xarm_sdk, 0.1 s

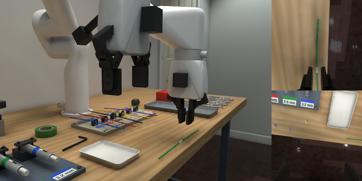R 500 -38 987, 0 0 -100, 0 100 0, 89. L 531 242 873, 0 0 -100, 99 -16 0, 14. Camera 686 -372 1033, -45 88 -15, 89 45 0
right.set_servo_cartesian([500.2, -37.8, 987.3, -180.0, 0.0, -180.0])
right.set_gripper_position(850)
left.set_servo_cartesian([530.6, 241.8, 872.6, -179.8, 0.1, 80.7])
left.set_gripper_position(138)

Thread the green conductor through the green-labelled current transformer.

right.set_servo_cartesian([500.0, -37.5, 987.1, -180.0, 0.0, -180.0])
left.set_servo_cartesian([530.6, 241.8, 859.6, -179.9, 0.1, 80.6])
